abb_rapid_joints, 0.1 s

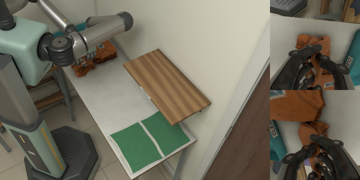R joints 91 33 -119 109 -48 -10 -71, 484 -99 875, 11 22 -97, -60 -77 -24, 1, tips 0 -5 144, 23 -3 144, 0 14 148, -23 2 145. L joints 95 -11 -122 100 -68 -8 74, 405 -40 870, 18 15 -97, 58 78 23, 4, tips 0 9 144, 23 6 143, 0 -13 147, -23 -1 146. Torso joints 804. Base. Camera -624 -837 2130, 59 21 -78, 35 -94 1
T_ROB_R: MoveAbsJ [91.4,33.3,-119.4,109.0,-48.4,-10.3,-71.3], vmax, fine, tool0;
T_ROB_R: g_MoveTo 1.2;
T_ROB_R: Set_thumb [0.0,-5.2,143.7];
T_ROB_R: Set_index [23.0,-2.7,143.9];
T_ROB_R: Set_middle [0.0,13.7,147.8];
T_ROB_R: Set_ring [-23.0,1.6,145.2];
T_ROB_L: MoveAbsJ [94.7,-11.3,-122.2,100.1,-68.3,-8.1,73.8], vmax, fine, tool0;
T_ROB_L: g_MoveTo 4.4;
T_ROB_L: Set_thumb [0.0,8.9,143.8];
T_ROB_L: Set_index [23.0,6.3,143.4];
T_ROB_L: Set_middle [0.0,-13.2,146.9];
T_ROB_L: Set_ring [-23.0,-1.4,145.8];
Set_torso [803.8];
Set_base [0.0,0.0,0.0];

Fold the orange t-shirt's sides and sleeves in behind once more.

T_ROB_R: MoveAbsJ [92.0,33.2,-119.2,109.3,-49.3,-9.7,-70.7], vmax, fine, tool0;
T_ROB_R: g_MoveTo 0.0;
T_ROB_R: Set_thumb [0.0,4.7,138.3];
T_ROB_R: Set_index [23.0,-3.0,143.7];
T_ROB_R: Set_middle [0.0,2.7,144.3];
T_ROB_R: Set_ring [-23.0,-1.1,144.0];
T_ROB_L: MoveAbsJ [95.1,-10.5,-121.5,100.9,-68.5,-8.1,73.7], vmax, fine, tool0;
T_ROB_L: g_MoveTo 0.0;
T_ROB_L: Set_thumb [0.0,-0.4,139.5];
T_ROB_L: Set_index [23.0,6.6,143.2];
T_ROB_L: Set_middle [0.0,-4.4,143.9];
T_ROB_L: Set_ring [-23.0,1.9,143.6];
Set_torso [796.7];
Set_base [-0.3,0.0,0.0];
